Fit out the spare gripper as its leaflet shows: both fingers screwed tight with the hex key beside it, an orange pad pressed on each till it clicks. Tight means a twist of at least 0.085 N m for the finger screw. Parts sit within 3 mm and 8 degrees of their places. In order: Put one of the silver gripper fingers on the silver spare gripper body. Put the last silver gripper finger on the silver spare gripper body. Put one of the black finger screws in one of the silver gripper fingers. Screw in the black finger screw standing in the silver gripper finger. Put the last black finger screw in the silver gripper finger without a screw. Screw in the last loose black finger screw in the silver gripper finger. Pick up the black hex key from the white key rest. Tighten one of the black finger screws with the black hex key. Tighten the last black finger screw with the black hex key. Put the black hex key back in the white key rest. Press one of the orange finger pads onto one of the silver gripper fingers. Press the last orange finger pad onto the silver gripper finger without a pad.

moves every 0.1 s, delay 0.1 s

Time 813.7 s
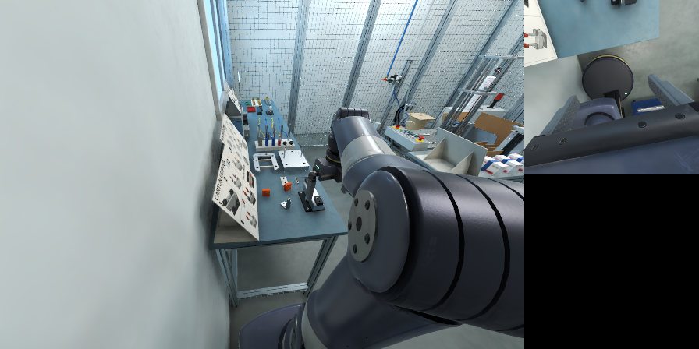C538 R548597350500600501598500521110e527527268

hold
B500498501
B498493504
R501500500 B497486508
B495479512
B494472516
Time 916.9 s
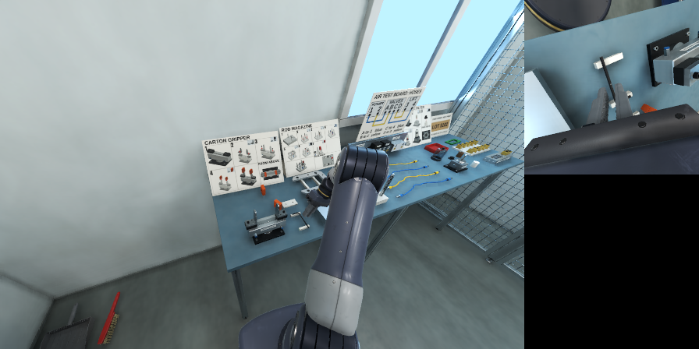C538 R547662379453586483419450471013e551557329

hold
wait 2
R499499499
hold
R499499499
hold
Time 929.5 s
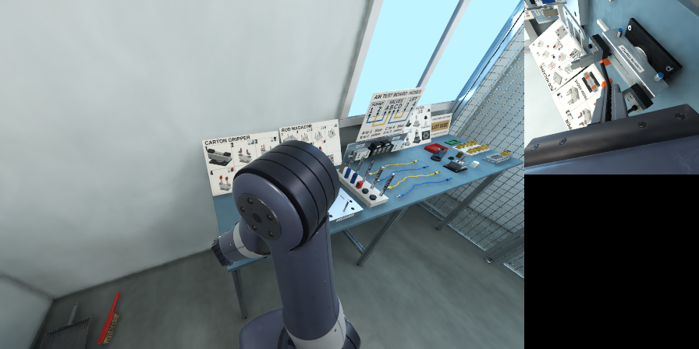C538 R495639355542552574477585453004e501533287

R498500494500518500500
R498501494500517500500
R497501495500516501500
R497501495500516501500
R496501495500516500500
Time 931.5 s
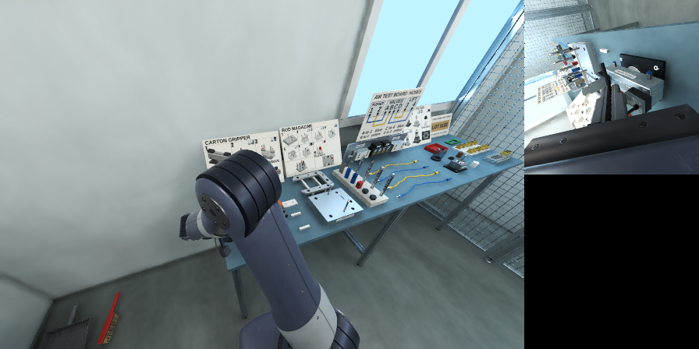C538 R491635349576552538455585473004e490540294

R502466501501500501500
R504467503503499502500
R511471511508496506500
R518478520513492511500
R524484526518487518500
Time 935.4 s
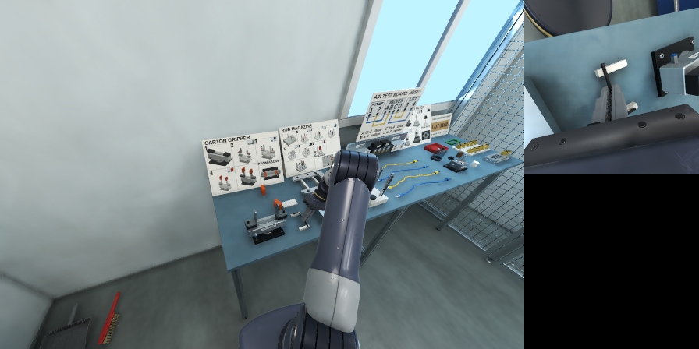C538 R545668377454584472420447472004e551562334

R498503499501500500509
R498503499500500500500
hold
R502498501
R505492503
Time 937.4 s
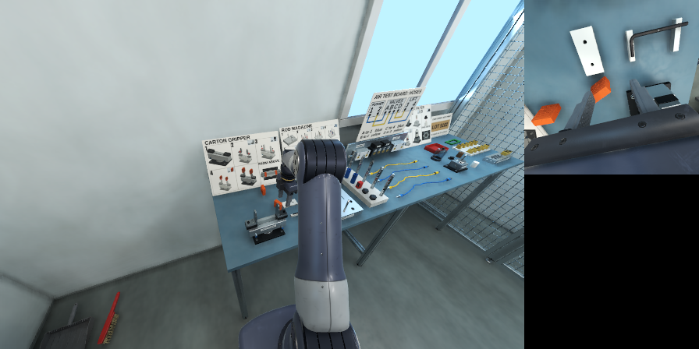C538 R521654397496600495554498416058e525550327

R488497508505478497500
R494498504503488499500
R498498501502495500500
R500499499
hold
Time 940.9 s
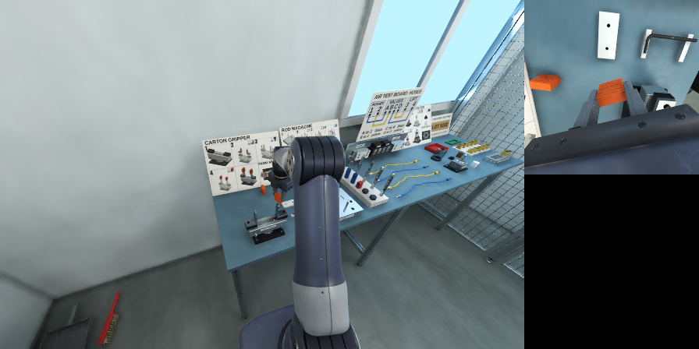C538 R517642392500600500563500422039e523541315

R497451458500518500500
R497457460499517500500
R498466465499516500500
R499482476499511500500
R500502489499505500500
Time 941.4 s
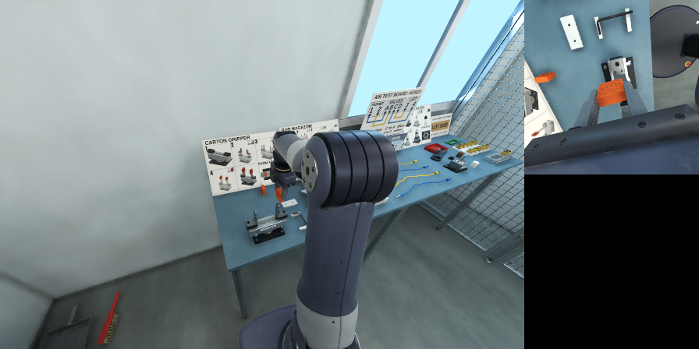C538 R515620373500600501536501407039e524531293

R500511497
hold
hold
hold
R498503499
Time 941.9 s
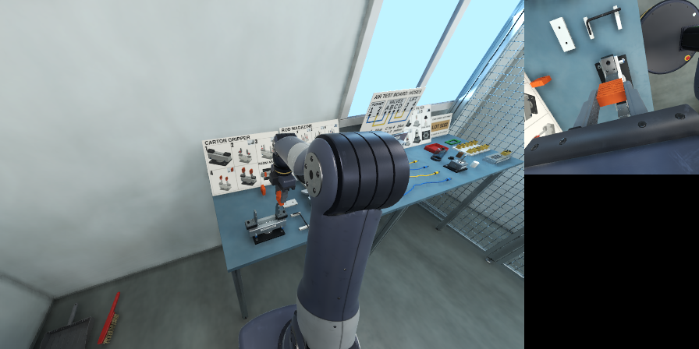C538 R515623371500600500533500406039e523531294

R495505498501499501500
R495506498
R498505499
R500506499
R500505499
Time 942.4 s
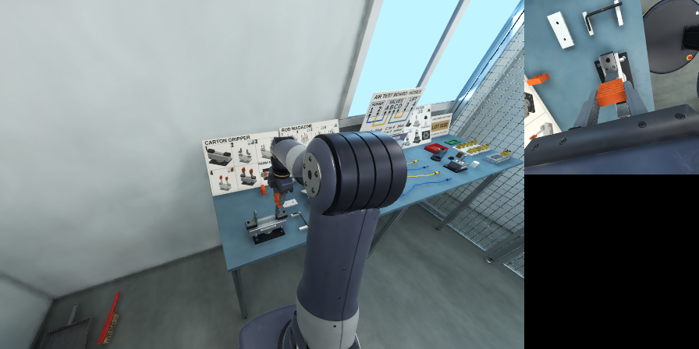C538 R513626371499600500534501406039e523531294

R500503500
hold
hold
hold
R500504500
R500508500
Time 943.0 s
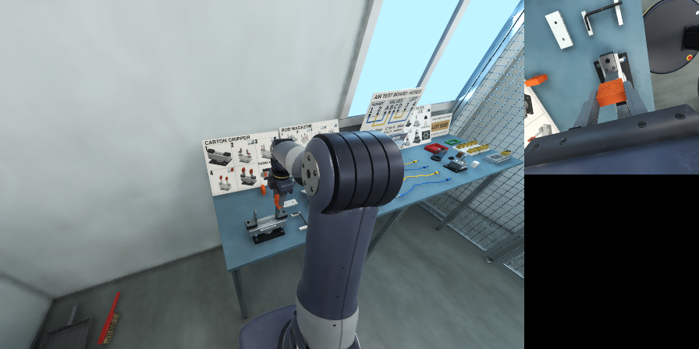C538 R513628371499600500534500406039e523532295

R500509500
R500507500
R500506500
R500506500
hold
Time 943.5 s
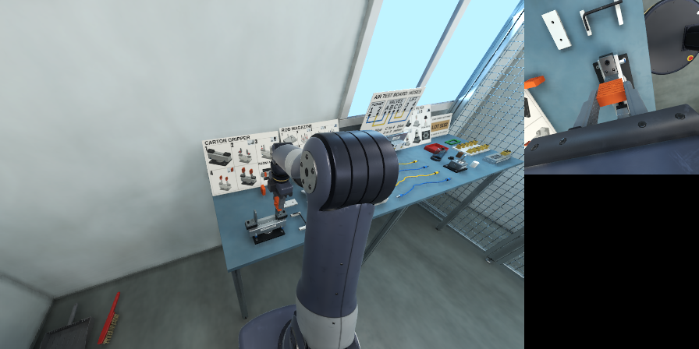C538 R513631371499600500534500406039e523532297

hold
R500504500
R500502500
R500500500
R500498500
hold
hold
R500498500501500500516
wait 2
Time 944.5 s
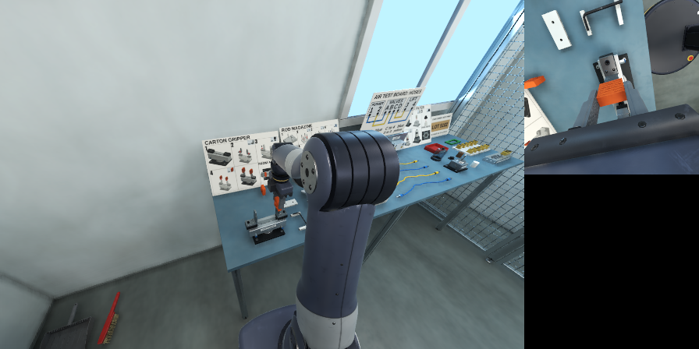C538 R513630371500600501534501406048e523532296

hold
R500495499
R500485499
R499479504500496500500
R498480512500490500500
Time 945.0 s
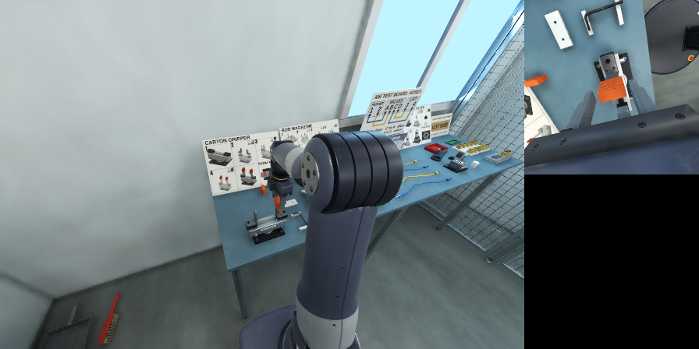C538 R513626371499600501535501406055e523531294

R495494525499481500479
R491513538499470500500
R488527546500464500500
R488530549500463500500
R487540557502462501500
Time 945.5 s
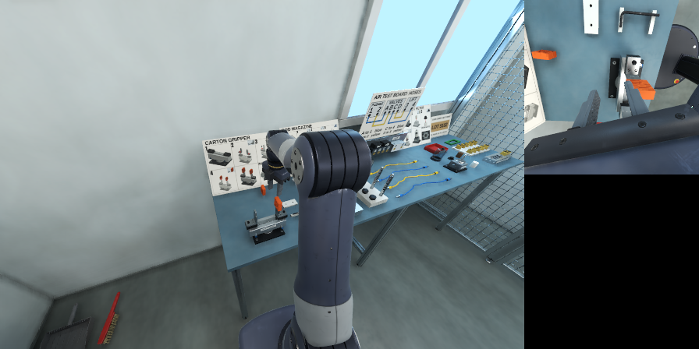C538 R508628389500600499574499433034e520541315

R487532551502462501500
R488528547502462501500
R488529548501462500500
R489527545501465500500
R490523538501470500500
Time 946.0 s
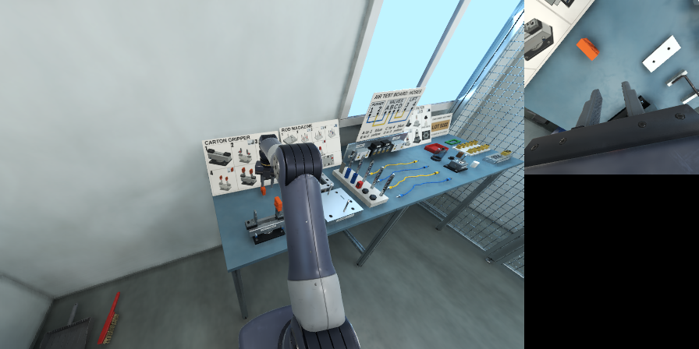C538 R502646415500600499600500497034e515563338

R494516527501478500500
R496511518501486500500
R498505510501492501500
hold
R501500500
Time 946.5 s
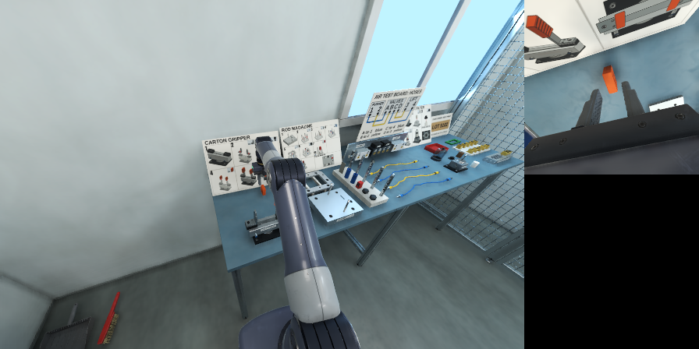C538 R499653426500600500596500528034e513575345

hold
hold
R499505499
R499511499
R499518499500499500500
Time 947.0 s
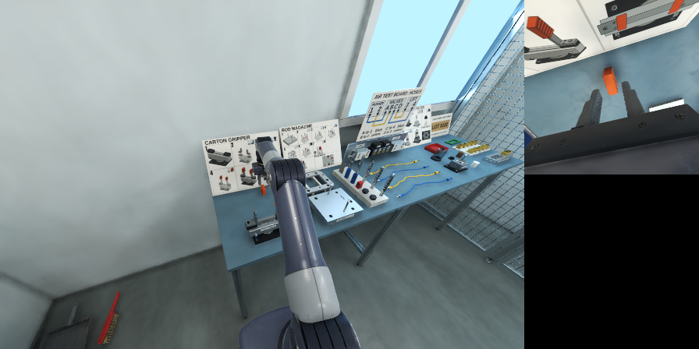C538 R499655426500600500596500528034e513576346

R499521500
R499520499
R500515499
R501507499
hold
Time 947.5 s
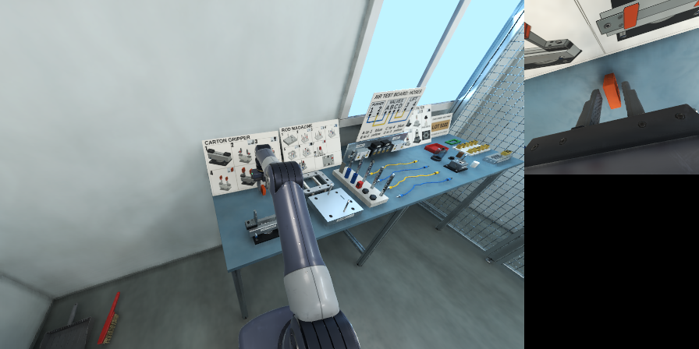C538 R499664426500600500596500529034e513579347

hold
hold
R500499499500500500466
hold
hold
hold
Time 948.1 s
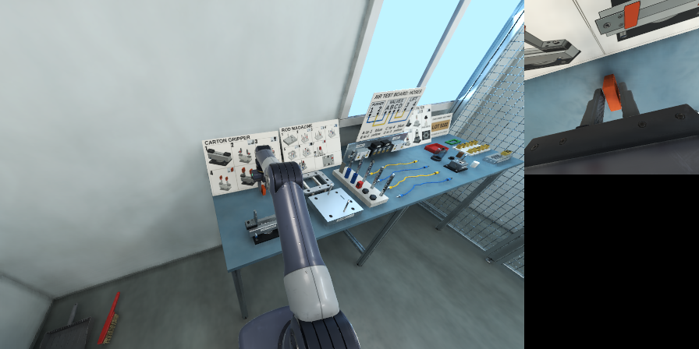C538 R499664427500600500596500529016e513579347

R501500499
hold
R501493499
R501481499
R499467494
R498457484
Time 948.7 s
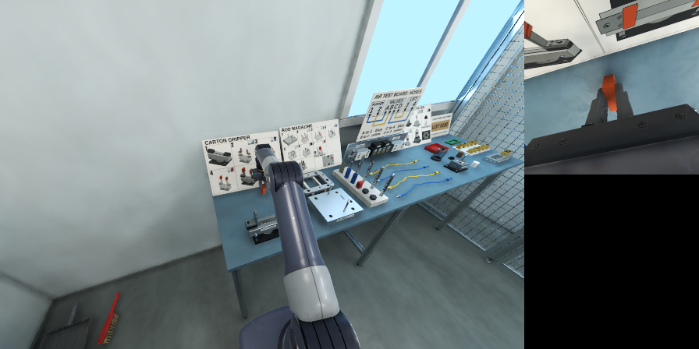C538 R499659426500600500596500529015e513575345

R496456470
R494463456500499500500
R492468446
R492470444499499499500
R492470444499498500500
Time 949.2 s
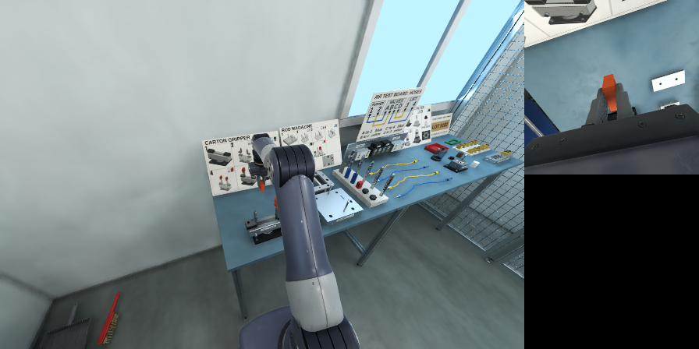C538 R495639406500600501595500530015e513550325

R492470444
R492470444500499500500
R492470445
R493473448499499500500
R494480454499498500500
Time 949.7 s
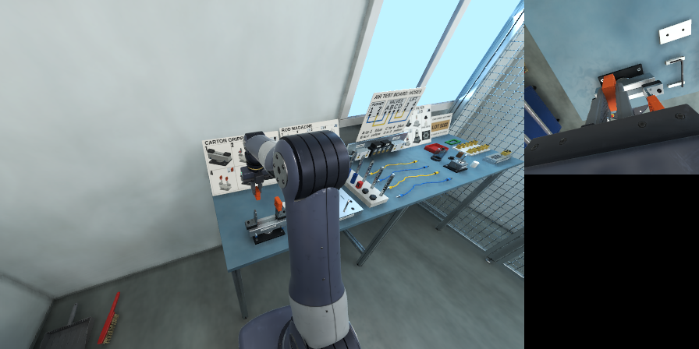C538 R490624377500600501595499532015e516534299

R495493467
R498506484
R500511497
hold
R500502500
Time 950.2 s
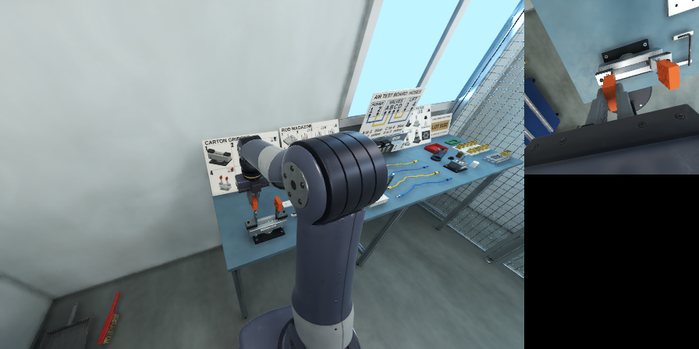C538 R488623366500600500594500533015e516531293

hold
hold
R502500497
R504502494500501500500
R504503493
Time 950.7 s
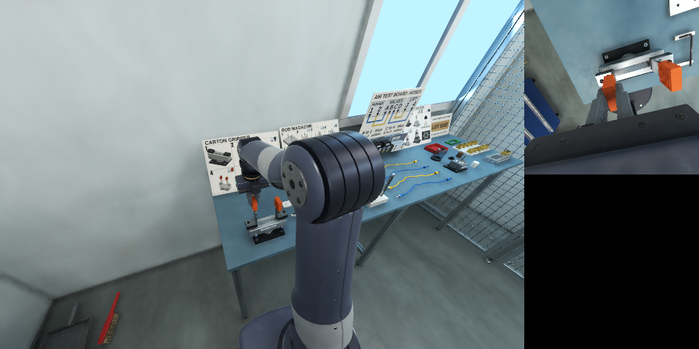C538 R489624365500600500594500533015e517531292

R504503494
hold
R501500498
hold
hold
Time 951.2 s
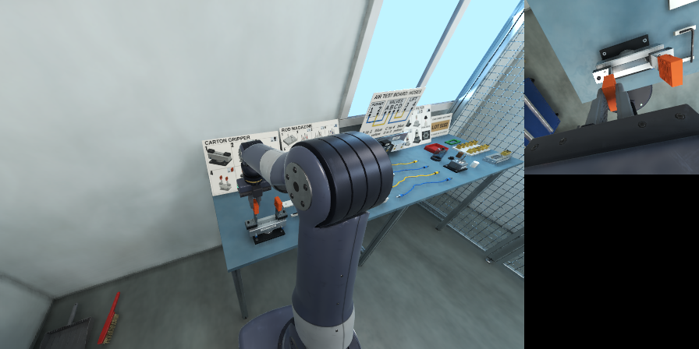C538 R490625363500600500595500533015e517531291

R501500500
R501501500
R501504500
R501506499
R501504499
hold
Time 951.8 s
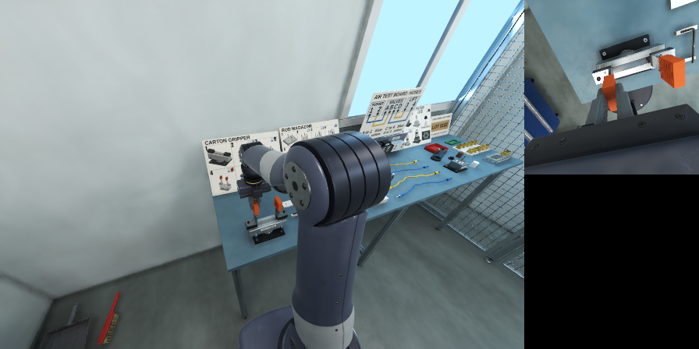C538 R490627363500600500595500533015e517531292

R500500500
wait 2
R501499500500500501500
R501502500
R501506500
R500508500
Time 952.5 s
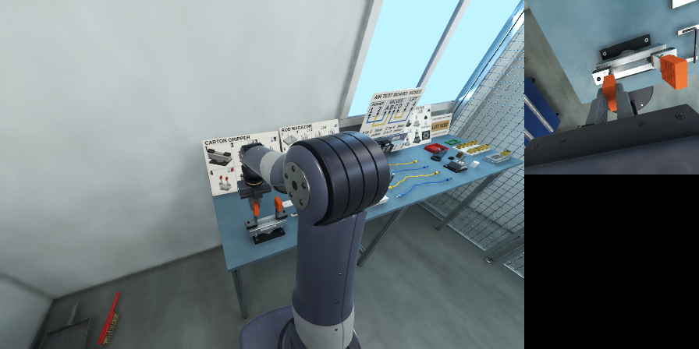C538 R490628363500600500595500533015e517531292

R500507500
R500507500
R501506500
R500506500
hold
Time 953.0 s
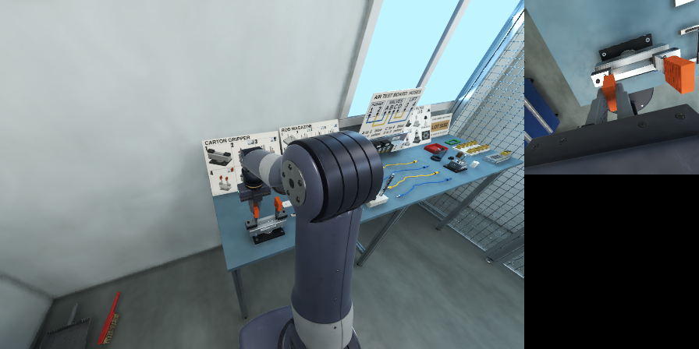C538 R490631363500600500595500533015e516532294

hold
R500504500
R500502500
R500500500
R500499500
R500498500
hold
hold
R500498500500500500516
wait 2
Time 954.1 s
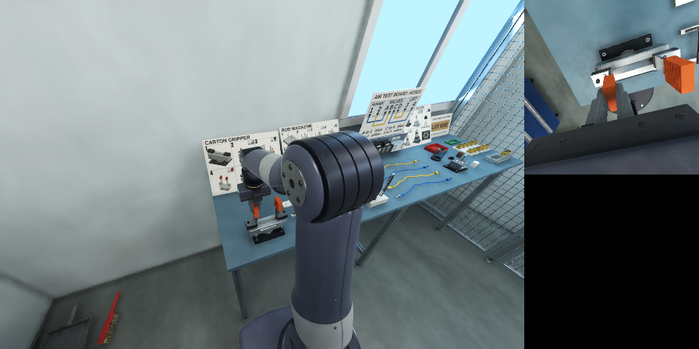C538 R490630363500600500595500533024e516532293

hold
R501498499
R501493499
R501484499
R501475499
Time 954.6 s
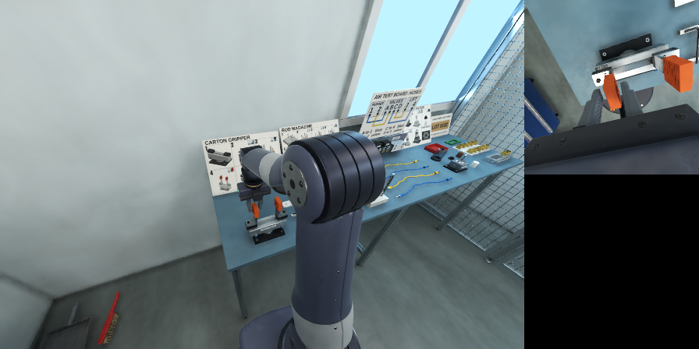C538 R490628363500600500595500533031e517531292

R503471495
R505470488
R508473481
R510477476
R509483478
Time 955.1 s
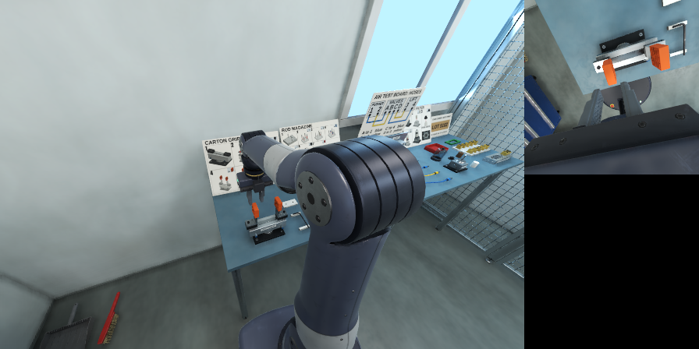C538 R492613357500600500595500533031e521528280

R507489485
R504494491500500500500
hold
hold
hold
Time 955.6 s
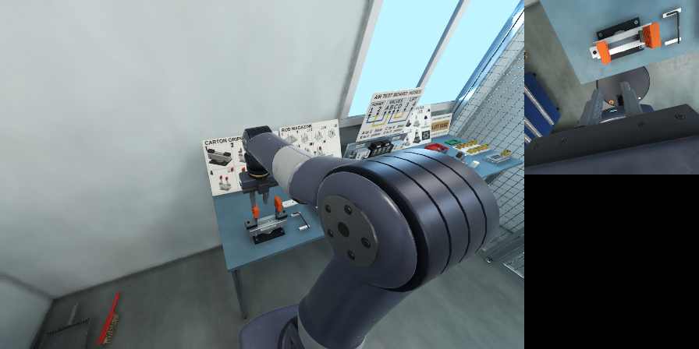C538 R494609351500600500595500533031e523527275

hold
hold
R501500501
hold
hold
hold
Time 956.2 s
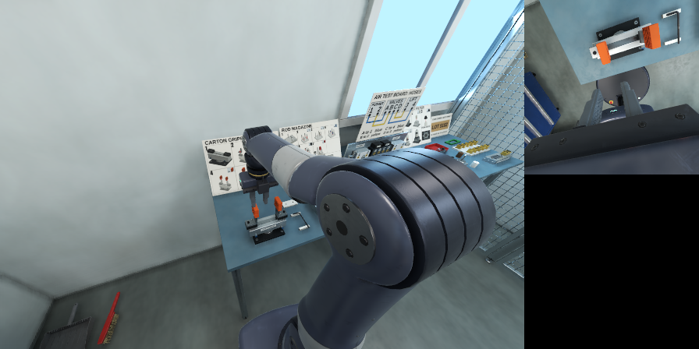C538 R494609351500600500595500533031e523527275

hold
hold
hold
hold
hold
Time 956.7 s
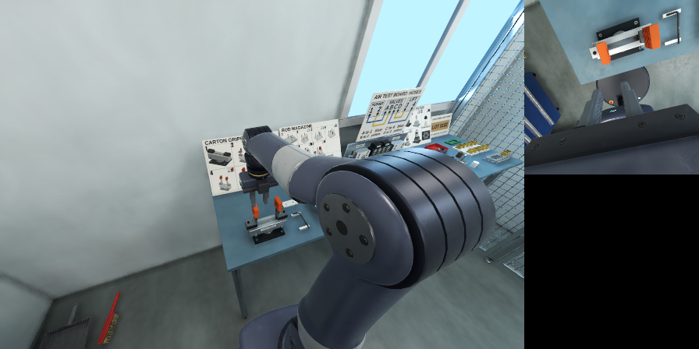C538 R494609351500600500595500533031e523527275

hold
hold
hold
hold
hold
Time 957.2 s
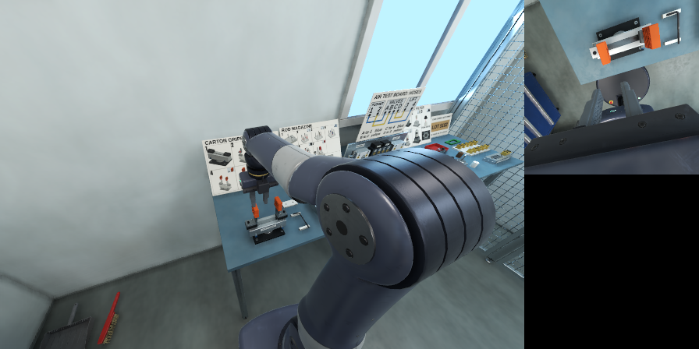C538 R494609351500600500595500533031e523527275

done
